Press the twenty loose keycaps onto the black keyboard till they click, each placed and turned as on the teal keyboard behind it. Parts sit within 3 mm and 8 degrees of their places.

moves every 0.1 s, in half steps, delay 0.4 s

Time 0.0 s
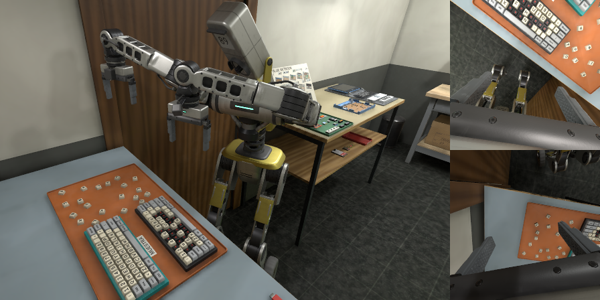C528 R407583497500600500590500457110e468550466 L477596436500600500410500543110e546555423

hold
B501500505
B502500518
R500500498 B504500535
L502500498 B506500551
R502500496 B507500561
L502500498 B508501567
B508501567
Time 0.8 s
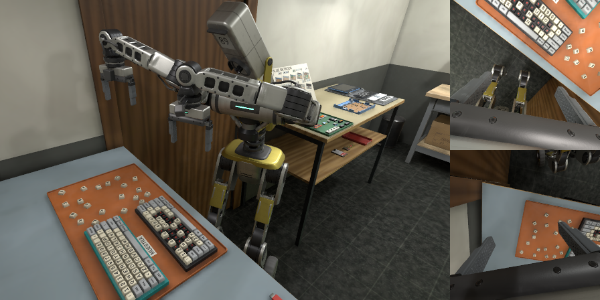C528 R407583492500600500592500460110e469549464 L479596434500600500408500540110e548555423

B507501561
B506500550
B504500535
R498500502 B502500517
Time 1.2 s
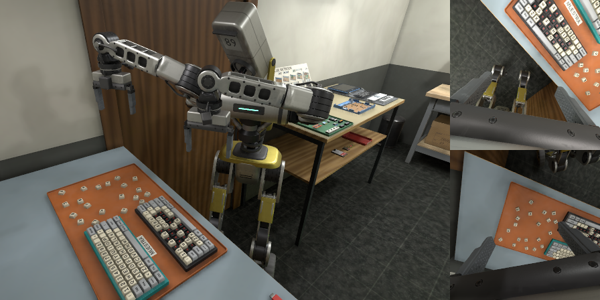C528 R413583466500600500597500477110e479550451 L495596422500600500403500523110e563555424

L498500502
R498500504 L496500502
R498500502
hold
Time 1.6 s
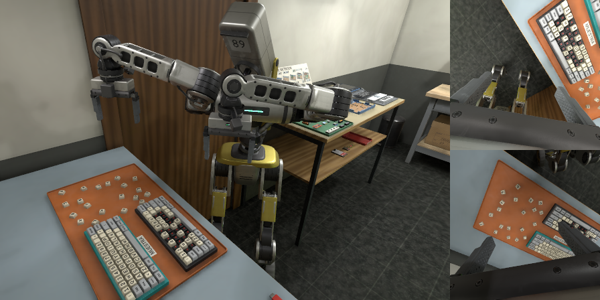C528 R421583447500600500600500490110e489550441 L507596415500600500400500509110e577555427

hold
hold
hold
hold
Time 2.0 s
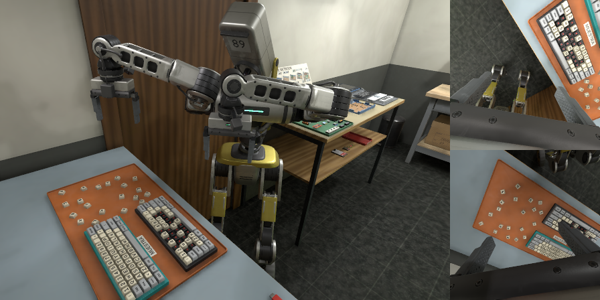C528 R420583448500600500600500490110e489550441 L507596416500600500400500510110e577555427

R498500502 B500500501
R498500504 L502500500 B500500503
R498500504500502500500 B499500505
R498500504 L504500498500498500500 B499500506
R496500506500502500500 L504500498 B499500507
R494500508500502500500 L504500498 B500500508
R494500508500502500500 L504500498 B499500509
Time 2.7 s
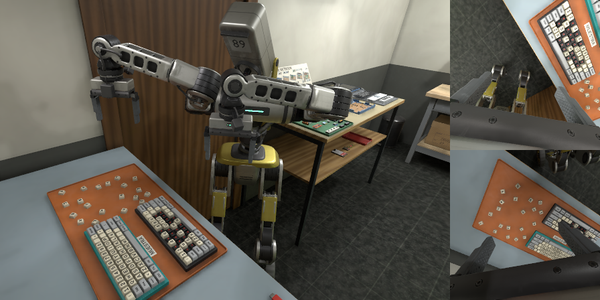C528 R420583448500600500600500491110e489549440 L507596416500600500400500509110e577555427

R493500510500504500500 L504500500500498500500 B499500510
R491500512 L504500500 B499500512
R491500514500504500500 L504500500 B499500513
R489500513500504500500 L506500498 B498500514
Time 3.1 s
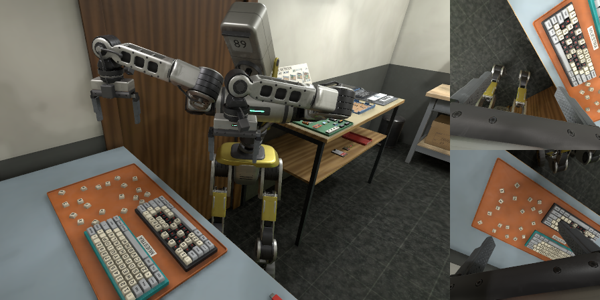C528 R421583447500600500600500491110e490549440 L511596415500600500400500506110e580555428

R489500515500504500500 L504500500500498500500 B498500515
R487500519500506500500 L504500500 B498500517
R487500519500506500500 L504500498 B499500518
R485500521500506500500 L504500498 B499500519
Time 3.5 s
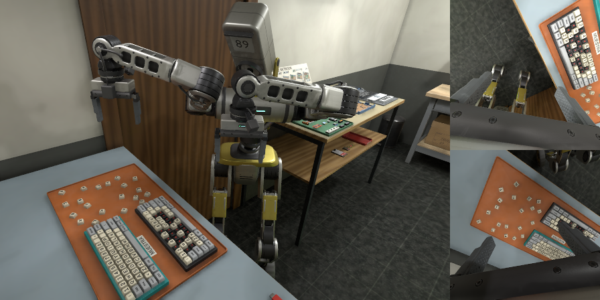C528 R422583446500600500600500492110e490549439 L515596415500600500400500501110e584555430

R483500523500508500500 L504500500 B498500519
R483500523500508500500 L502500500500498500500 B497500520
R483500525500508500500 L502500500 B498500521
R481500527500508500500 L502500500 B498500522
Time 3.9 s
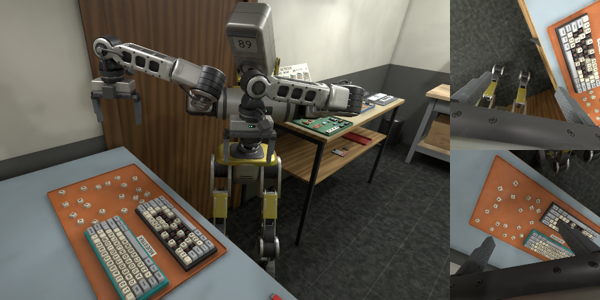C528 R422583445500600500600500493110e491548437 L521596414500600500400500495110e589555434

R481500527500508500500 L504500498 B498500522
R480500529500508500500 L502500500 B498500523
R478500531500508500500 B498500523
R478500529502508500500e478488503 L502500500 B497500524
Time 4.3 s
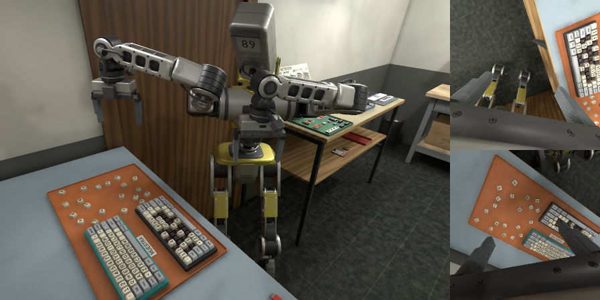C528 R423583444500600500600500493110e492547435 L527596415500600500401500489110e594555438

R478500531500510500500e478486505 L502500500 B497500524
R478500531500510500500 L502500500500498500500 B497500525
R476502533500510500500 B498500525
R476500531500510502500 B498500525
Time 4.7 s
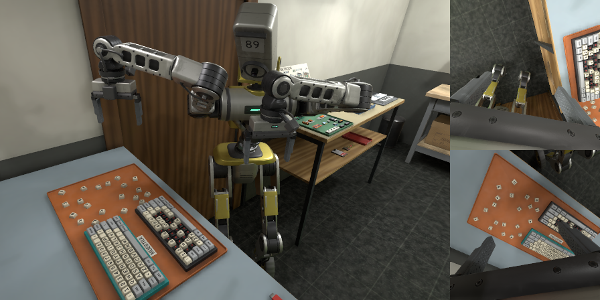C528 R423583444500600500600500494110e492545433 L535596416500600500402500482110e600555443

R476500533500510502500 B498500525
R476500535500510500500 L502500502 B497500525
R476500535500510500500 B497500526
R476500533500510500500 B497500525
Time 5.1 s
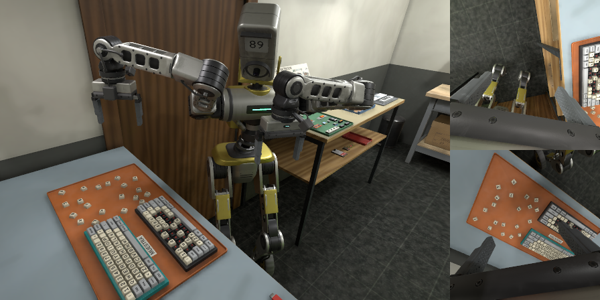C528 R424583443500600500600500494110e493543432 L542596417500600500403500474110e605555450

R476500533502510500500 B498500525
R474500535502510500500 B498500525
R474500533500510500500e472486507 L498500498 B498499525
R476500533500510500500 B497499524
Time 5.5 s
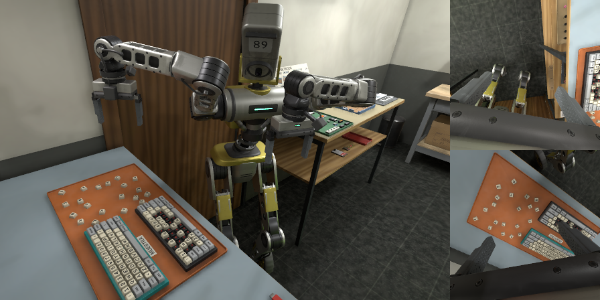C528 R424583443500600500600500494110e493541430 L550596419500600500406500466110e610555456

R476500533500510500500 L498500500 B497500523
R478500533500508500500 B498500523
R480500533500508500500 B498500522
R478502531500510500500 L498500500500502500500 B498500522
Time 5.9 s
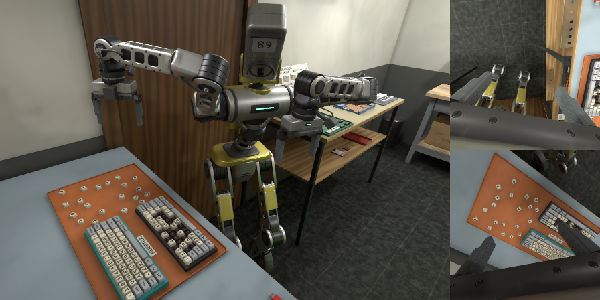C528 R424583443500600500600500494110e493539429 L556596421500600500408500460110e614555463

R476500531500510500500 B498500521
R478500529500508500500 L498500500 B498500520
R481500527500508500500 L498500498 B498500519
R481500527500508500500 B498500518
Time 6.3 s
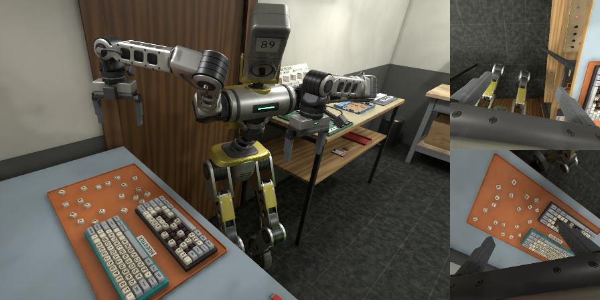C528 R424583444500600500600500494110e493537428 L563596424500600500412500453110e617555470

R481500527502508500500 L498500500 B498500518
R483500525502506500500e482490507 L496500500 B498500517
R483500523500506500500 L496500498500502500500 B499500515
R483500523500506500500 B499500514
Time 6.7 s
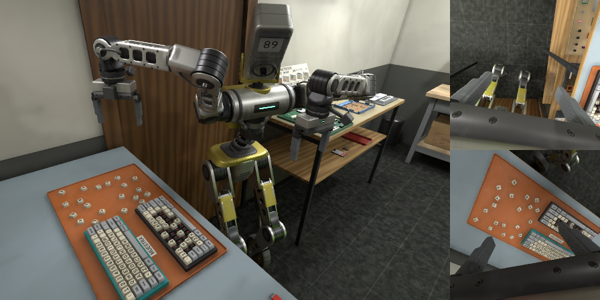C528 R423583444500600500600500494110e493536427 L567596427500600500414500449110e619555475

R485500521500506502500 L496500498 B499500513
R487500519500506502500 B499500512
R487500519500506500500 L496500498500502500500 B499500511
R487500517500506500500 B499500510
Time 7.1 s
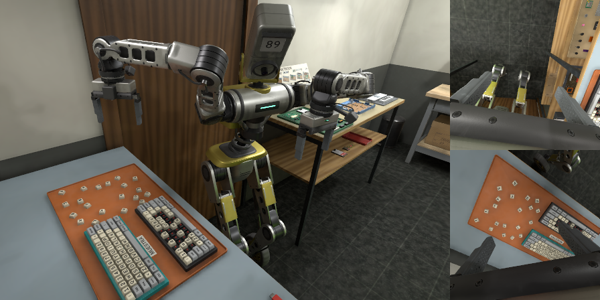C528 R423583445500600500600500494110e492534427 L571596429500600500416500446110e620555480

R489500515500504500500 L496500498 B499500508
R491500514500504500500 L496500500 B499500507
R491500512 L496500498500502500500 B499500506
R493502510500504500500 L496500498 B500500504
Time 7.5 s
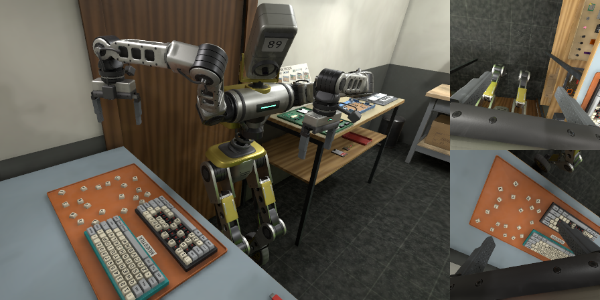C528 R422583445500600500600500493110e492533426 L574596431500600500418500443110e621555483

R494500508 L494500498 B500500502
R496500508
R496500506 L496500498500502500500
R498500504500502500500
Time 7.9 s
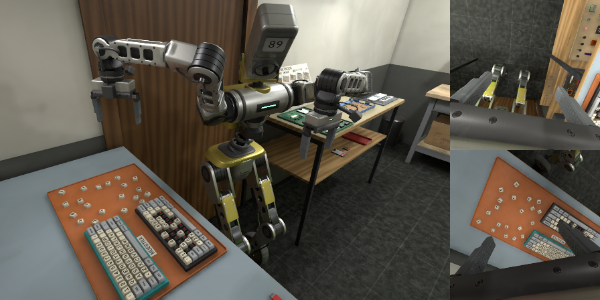C528 R422583446500600500600500492110e491532426 L575596432500600500418500442110e621555485

hold
L500500500
hold
hold
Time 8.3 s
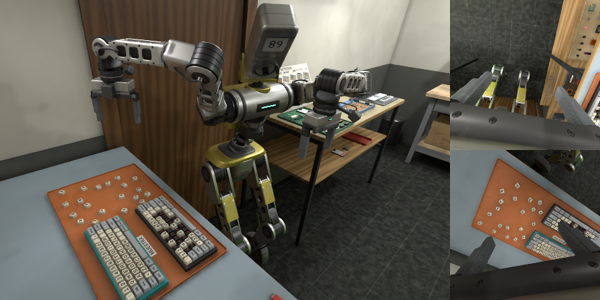C528 R421583448500600500600500491110e490532426 L574596431500600500418500443110e620555485

R500502496500494500460 L502500502
R501506490500482500460 L506500504
R503522478500462500460 L516500509
R506540466500442500460 L521500515
R506564458500426500460 L527500519
R504586454500418500500e506492508 L529500522
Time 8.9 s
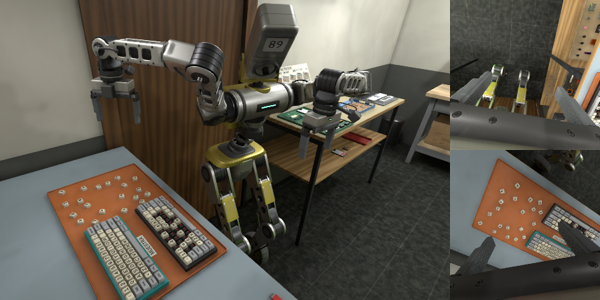C528 R421583447500600500600500492105e490532426 L574596431500600500418500443110e620555485

R506604452500414500500 L531500522
R507616450498414500500 L531500522
R507628450498414500500 L531500522
R506636452500416500500e448510495 L529500522
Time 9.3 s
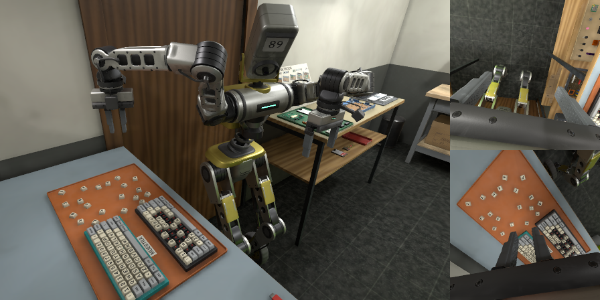C528 R422591441500600500595500531025e492531427 L578596434500600500418500443110e624555488

R504636456500422502500 L527500519
R504624460498430502500 L525500515
R503588472498452500500 L517500511
R501550484498474500500 L510500507
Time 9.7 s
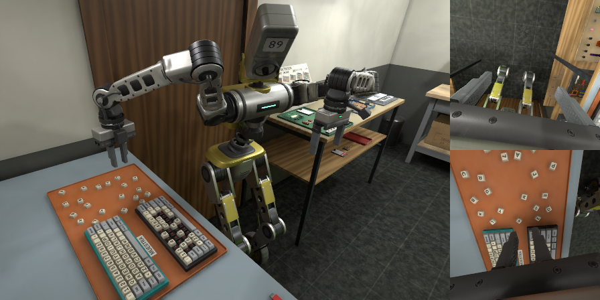C528 R423612432500600500565500576025e488532427 L584596438500600500418500443110e631556493

R500520494498490502500
hold
R500500502500500500500
hold
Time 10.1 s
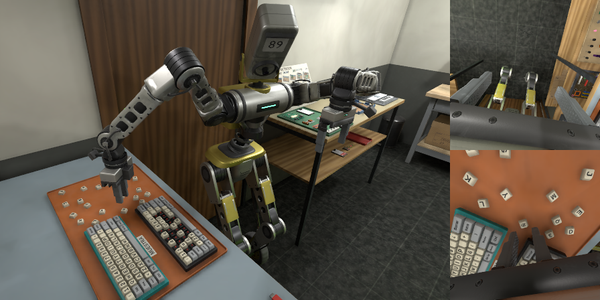C528 R424641423501600500513500599025e475536425 L590596442500600500418500443110e635557497

hold
R498506502
R498516504
R498530502
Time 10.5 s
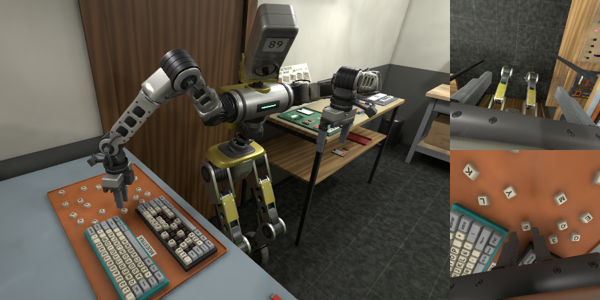C528 R424644422500600500508500600025e474537425 L590596443500600500418500443110e635557497

R500538500
R500532500
R500520500
R500508500
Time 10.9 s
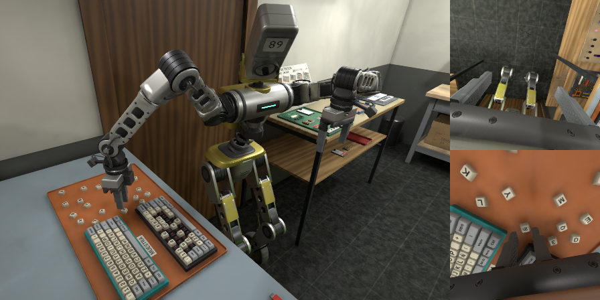C528 R424646422500600500508500600025e472538425 L590596442500600500418500443110e635557497

hold
hold
R500500500
R500500500500500500487
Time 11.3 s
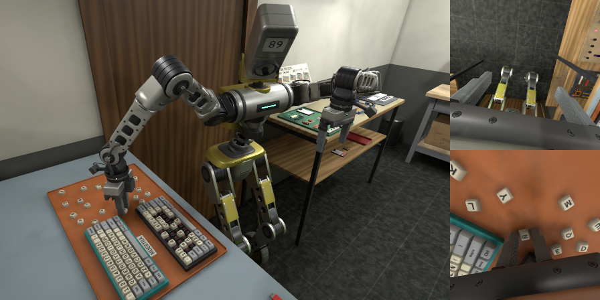C528 R424652422500600500508500600025e468541424 L590596442500600500418500443110e635557497

hold
hold
hold
hold
R500502500500500500493
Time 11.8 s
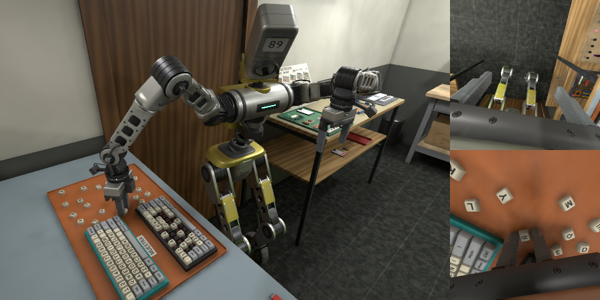C528 R423652423500600500508500600017e468541424 L590596442500600500418500443110e635557497

R500502500500500500504
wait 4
R500466500
R502436500500502500500
R512444497500508500500
R530476496502520500500
R567496485502546500500
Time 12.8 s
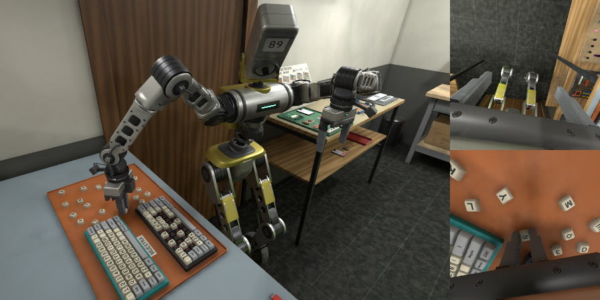C528 R424652423500600500508500600017e468541424 L590596442500600500418500443110e635557497

R601500479500570500500 L500500500
R619502476500580500500
R615504476500578498500e610506500
R583506482500558498500
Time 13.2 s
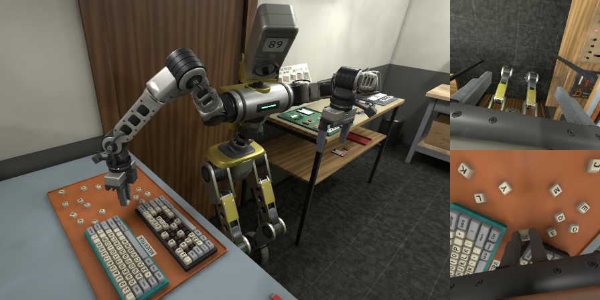C528 R428643422500600500519500598017e477536425 L590596442500600500418500443110e635557497

R547508490500534498500
R518510497
R504510498
R500506500
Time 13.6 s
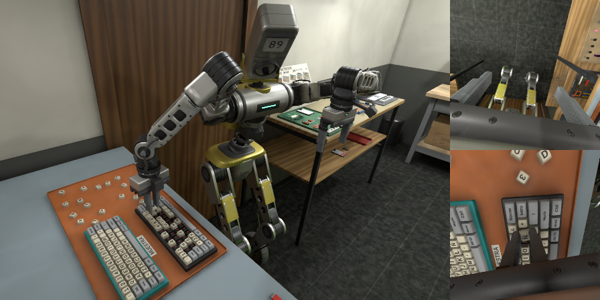C528 R452643416499600500568500573017e500537423 L590596443500600500418500443110e635557497

hold
R500500500
hold
hold
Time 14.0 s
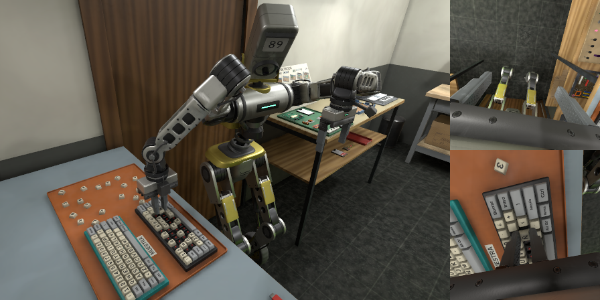C528 R455645416500600500575500567017e506538423 L590596443500600500418500443110e635557497

R500502500500502500500
R500504502
hold
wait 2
R500500500500500500510
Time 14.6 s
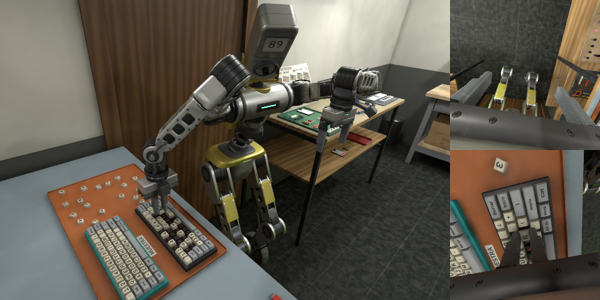C528 R455645416500600500575500566017e505538422 L590596443500600500418500443110e635557497

R498500500500500500505
hold
R500500500
R500498500
R500494502
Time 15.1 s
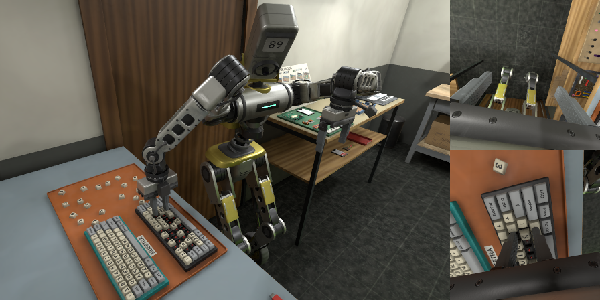C528 R455646416500600500575500566027e505539422 L590596443500600500418500443110e635557497

R500494502
hold
hold
R502500498500500500478
